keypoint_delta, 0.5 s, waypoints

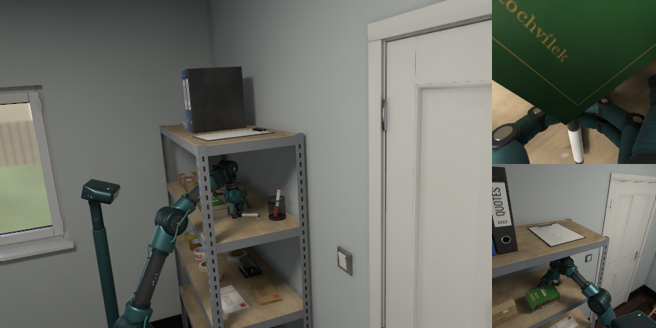R -81 582 1661, 11 99 11, 32 -14 94, 13, tips 0 -20 129, 35 90 138, 12 11 131, -12 12 130, -35 89 140. Camera 1884, -1 20 98, 100 7 0

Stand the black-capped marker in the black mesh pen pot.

R504486495506498515498501490t500507497i500488506m500494497r500495498l500497502
